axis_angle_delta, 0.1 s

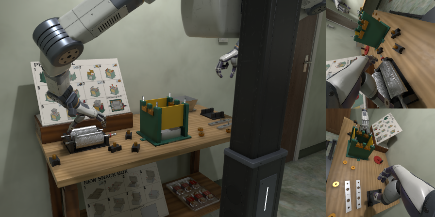R 406 -389 1048, 1 0 -100, 58 82 1, 39, tips 15 20 124, 23 73 125, 6 73 125, -10 41 66, -22 39 59. L 467 344 862, 37 0 -93, 2 100 0, 96, tips 15 26 115, 21 -120 116, 4 -120 116, -13 -121 113, -28 -117 92. Base. Camera -586 644 1261, 81 -52 -28, -54 -84 1

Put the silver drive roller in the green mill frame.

right position: 0.0 0.0 0.0; thumb: 0.0 0.0 0.0; ring: 0.0 0.0 0.0; little: 0.0 0.0 0.0
left position: 0.1 0.0 -1.8; thumb: 0.0 0.1 0.0; index: 0.0 0.0 0.0; middle: 0.0 0.0 0.0; ring: 0.0 0.0 0.0; little: 0.1 0.0 0.0
